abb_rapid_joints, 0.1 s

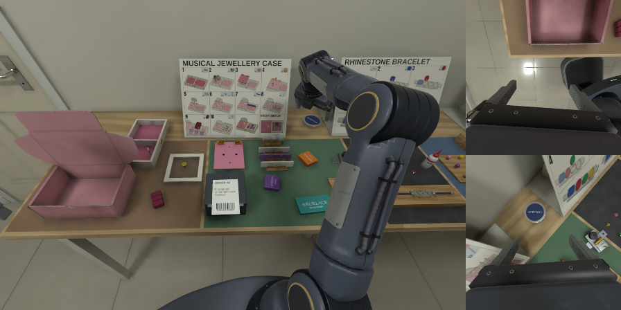R joints 7 31 -10 65 -36 61 54, 588 -476 960, 24 -39 -89, -86 -52 0, 105. L joints -7 5 -29 81 -16 86 -42, 383 428 1030, 0 0 -100, -34 -94 0, 110. Torso joints 405. Base. Camera 49 -21 1418, 65 -18 -74, -27 -96 0
T_ROB_R: MoveAbsJ [6.8,31.5,-10.0,65.0,-36.4,61.0,53.6], vmax, fine, tool0;
T_ROB_R: g_MoveTo 105.0;
T_ROB_L: MoveAbsJ [-7.4,5.5,-29.4,81.4,-15.9,86.4,-41.7], vmax, fine, tool0;
T_ROB_L: g_MoveTo 110.0;
Set_torso [404.9];
Set_base [0.0,0.0,0.0];

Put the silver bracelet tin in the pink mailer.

T_ROB_R: MoveAbsJ [7.0,31.8,-9.9,64.5,-36.2,61.0,53.3], vmax, fine, tool0;
T_ROB_L: MoveAbsJ [-7.6,5.7,-29.3,81.3,-15.9,86.4,-41.5], vmax, fine, tool0;
Set_base [8.2,-14.5,0.0];
